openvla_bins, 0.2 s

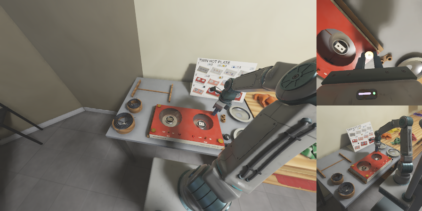R 379 47 702, -2 66 76, 74 -50 46, 23. Base. Camera 633, 0 -66 -75

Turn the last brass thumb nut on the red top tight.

128 128 128 127 186 192 0 128 128 128
